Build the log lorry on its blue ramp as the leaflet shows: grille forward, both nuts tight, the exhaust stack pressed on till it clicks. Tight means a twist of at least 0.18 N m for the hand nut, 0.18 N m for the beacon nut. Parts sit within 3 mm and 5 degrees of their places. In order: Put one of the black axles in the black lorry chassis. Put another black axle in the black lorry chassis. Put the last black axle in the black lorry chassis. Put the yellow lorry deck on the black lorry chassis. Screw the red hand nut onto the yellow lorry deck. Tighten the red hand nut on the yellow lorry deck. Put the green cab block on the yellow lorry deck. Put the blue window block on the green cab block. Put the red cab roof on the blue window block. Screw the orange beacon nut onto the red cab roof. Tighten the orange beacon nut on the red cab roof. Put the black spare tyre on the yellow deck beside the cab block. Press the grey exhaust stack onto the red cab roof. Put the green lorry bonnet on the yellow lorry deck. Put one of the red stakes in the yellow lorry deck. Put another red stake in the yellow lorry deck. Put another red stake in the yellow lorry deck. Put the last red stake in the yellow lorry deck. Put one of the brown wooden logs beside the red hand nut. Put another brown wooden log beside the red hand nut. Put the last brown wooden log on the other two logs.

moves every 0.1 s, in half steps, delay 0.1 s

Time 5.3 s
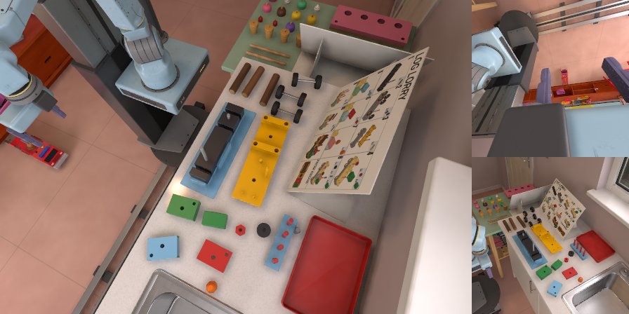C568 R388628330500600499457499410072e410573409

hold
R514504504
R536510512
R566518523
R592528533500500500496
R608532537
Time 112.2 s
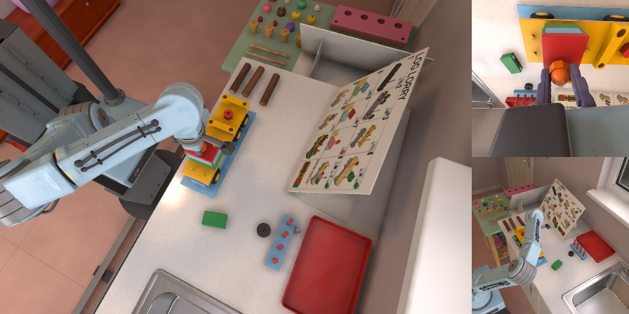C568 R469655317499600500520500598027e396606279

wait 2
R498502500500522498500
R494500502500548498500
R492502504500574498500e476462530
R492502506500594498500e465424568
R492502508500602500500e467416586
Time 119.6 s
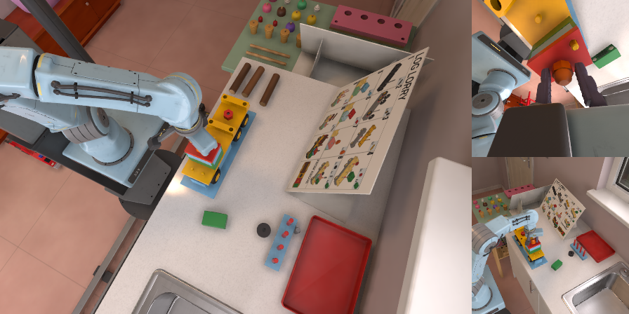C568 R466656323501600499573499432035e389577320

R494500484500394500500e491522446
R498500484500392500500
R502500484500392500500
R504500484500396500500
R508500486500398500500
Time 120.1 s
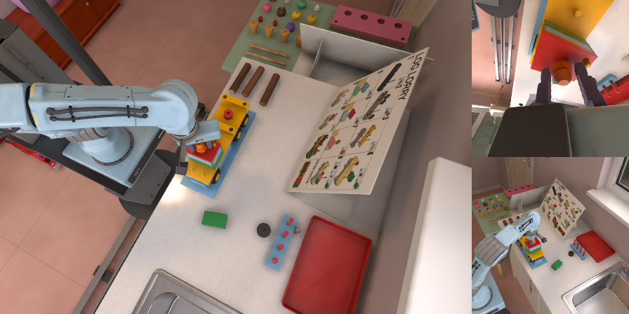C568 R465656319501600499596499528035e387583305

R510502488500402502500
R508500492500422502500
R506500496500448500500e508518474
R502500498500476500500
R502502500500494500500
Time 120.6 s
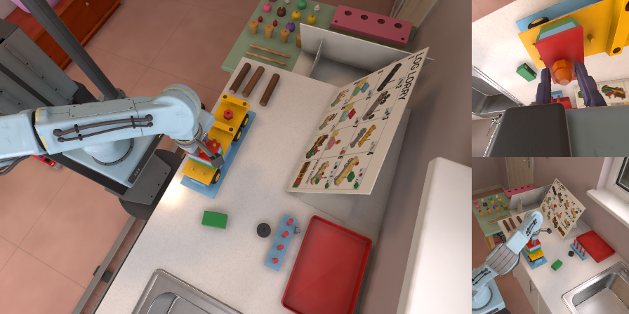C568 R467656316500600500549500587035e389590295

R500500502
hold
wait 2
R502500502
R504500506500500500465
hold
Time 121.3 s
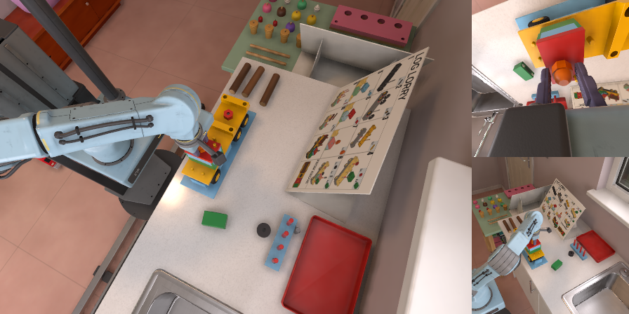C568 R467656316500600500546500589035e390590295

hold
hold
R500500500500504500500
R498500502500524500500
R496502504500548500500
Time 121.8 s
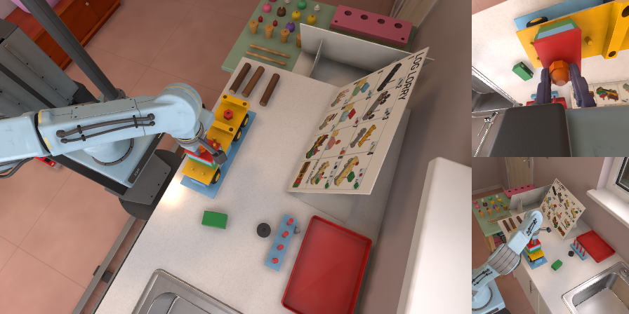C568 R468656317500600500547500588027e390590295

R494502506500574500500
R494502510500594500500
R494502512500604500500
R496502512500606500500e497476546
R500502512500608500500e501478546
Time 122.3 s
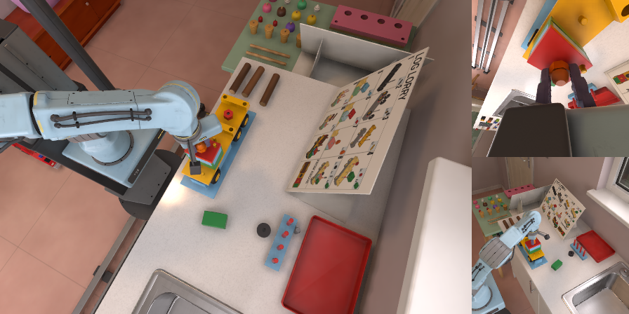C568 R466656319500600500594500534027e389584304

R502502514500608500500e505478550
R504502514500610500500e507478552
R506502512500612500500e509482548
R510502510500610500500e513486542
R510502508500606500500e512490536
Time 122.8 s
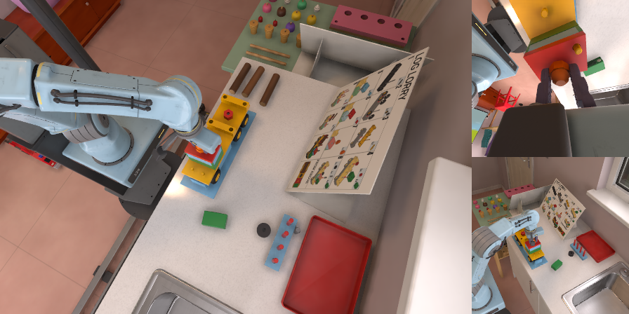C568 R467656322500600500577500436027e390578318

R512502506500604500500e512494530
R512502504500604500500e514496524
R512502500500606500500e514496520
R512502498500606500500e514498516
R512502496498606500500e514500514
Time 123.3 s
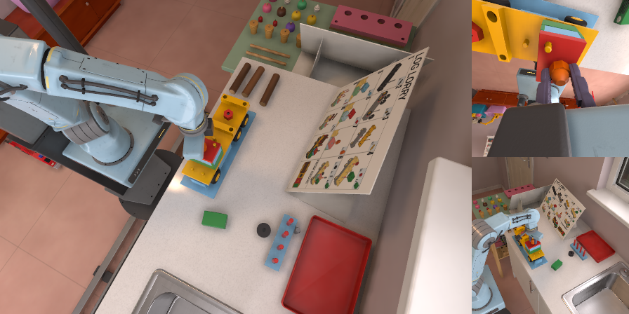C568 R470656323500600500487500401027e393576326

R510502494500604500500e512500512
R508502492500604500500e512500510
R506504490498606500500
R504504488498608502500
R502504488500606502500
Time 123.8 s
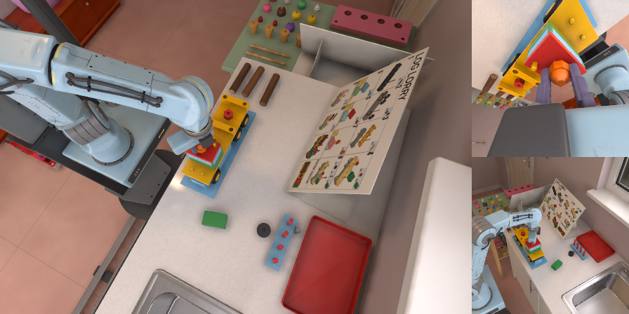C568 R472656321501600500410501457027e396576329

R500504488500606502500
R496504488500606502500
R494504490500606502500
R492506492500604502500e500500506
R490506492500606502500e498498504
